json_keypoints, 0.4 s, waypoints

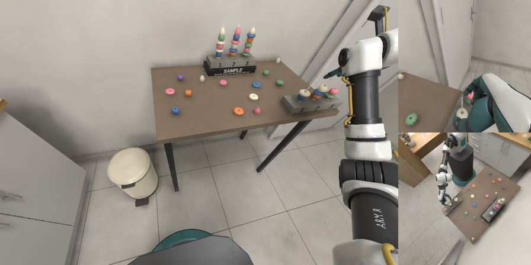R 568 -651 149, 56 3 -83, 5 -100 0, 31, tips 15 15 124, 15 79 125, 6 43 73, -10 41 63, -22 40 58. Base. Head -14 37. Camera 206 -27 409, 59 -19 -79, -24 -97 6
{"arm": {"points": [500.1, -654.9, 248.3, 566.4, -625.7, 149.3, 569.0, -677.0, 149.2], "thumb": [15.0, 14.7, 124.1], "index": [15.0, 78.7, 125.4], "middle": [6.1, 43.4, 73.4], "ring": [-9.7, 41.0, 63.5], "little": [-21.6, 39.7, 58.0]}, "base": [0.0, 0.0, 0.000], "head": [-0.247, 0.640]}

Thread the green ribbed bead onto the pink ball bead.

{"arm": {"points": [533.4, -638.9, 294.6, 602.1, -611.1, 196.6, 603.4, -663.0, 196.6], "thumb": [15.2, 14.6, 124.1], "middle": [6.1, 43.5, 74.0], "ring": [-9.7, 40.0, 65.6], "little": [-21.2, 39.2, 59.2]}}
